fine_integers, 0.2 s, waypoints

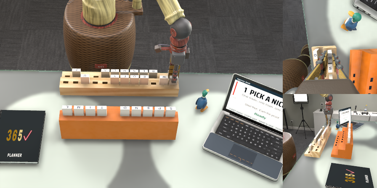R 503 311 97, 0 0 -100, 100 -6 0, 15. Camera 1821 -1 1590, -63 9 -77, 8 100 4
50303,31066,9706,22898,21486,2,1502

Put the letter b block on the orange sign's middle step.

50286,31066,12204,22902,21487,11,793
